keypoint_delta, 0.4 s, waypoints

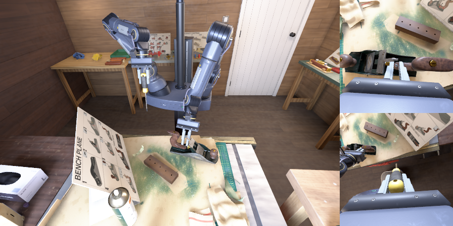R -152 353 769, -2 97 -25, -98 3 21, 32. L 50 611 560, -20 82 -53, -94 0 35, 14. Base. Camera 670, -3 59 80, 100 5 0

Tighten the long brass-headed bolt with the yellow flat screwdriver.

R500500500469500507530499494 L499496496513501494487501504 B500500500
